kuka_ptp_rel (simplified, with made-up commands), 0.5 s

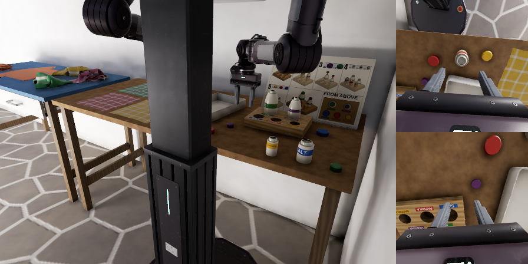R joints 3 -2 -43 85 -14 -89 54, 352 57 911, 0 0 -100, -5 100 0, 50. L joints -49 -6 12 130 -30 -79 19, 201 243 947, 0 0 -100, -5 100 0, 70. Torso joints 945. Base. Camera -566 -395 1232, 73 55 -41, 60 -80 -1

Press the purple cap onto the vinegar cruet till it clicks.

R: PTP_REL {A1 3.84, A2 -3.32, A3 -7.79, A4 -13.74, A5 4.24, A6 8.96, A7 3.56}
L: PTP_REL {A1 -0.04, A2 0.11, A3 -0.09, A4 0.02, A5 0.05, A6 0.01, A7 0.09}
